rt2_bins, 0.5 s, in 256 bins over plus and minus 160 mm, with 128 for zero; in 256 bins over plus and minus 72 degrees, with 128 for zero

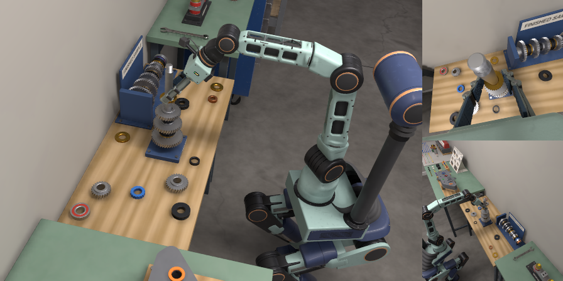R 556 -152 248, 57 -16 -81, -28 -96 0, 51. Base. Camera 639 1014 1136, -15 -72 -68, -99 12 9

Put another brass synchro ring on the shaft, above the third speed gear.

0 128 128 97 128 128 128 177 128 128 128
